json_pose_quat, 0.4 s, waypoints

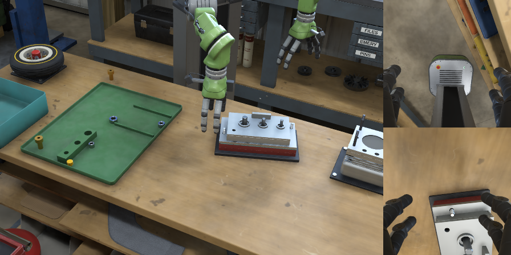R 498 -395 109, 0 1 -100, -71 70 0, 97, tips 18 -57 147, 18 56 147, -18 56 147, -18 -57 147. L 386 46 134, 0 0 -100, 0 -100 0, 126, tips 18 74 147, 18 -74 147, -18 -74 147, -18 74 147. Base. Camera 1491 -1130 984, -67 44 -60, 54 84 2
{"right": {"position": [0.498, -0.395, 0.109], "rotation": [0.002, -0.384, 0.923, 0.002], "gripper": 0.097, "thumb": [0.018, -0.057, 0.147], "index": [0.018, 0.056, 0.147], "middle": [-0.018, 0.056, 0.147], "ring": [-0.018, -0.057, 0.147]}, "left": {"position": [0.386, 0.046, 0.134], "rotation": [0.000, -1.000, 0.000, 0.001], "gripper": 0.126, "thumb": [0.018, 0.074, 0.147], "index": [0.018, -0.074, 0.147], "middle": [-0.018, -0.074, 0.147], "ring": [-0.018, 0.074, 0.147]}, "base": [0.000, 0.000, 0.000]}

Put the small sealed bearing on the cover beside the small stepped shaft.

{"right": {"position": [0.449, -0.488, 0.109], "rotation": [0.000, -0.352, 0.936, -0.002], "gripper": 0.072, "thumb": [0.018, -0.047, 0.147], "index": [0.018, 0.038, 0.147], "middle": [-0.018, 0.039, 0.147], "ring": [-0.018, -0.039, 0.147]}}
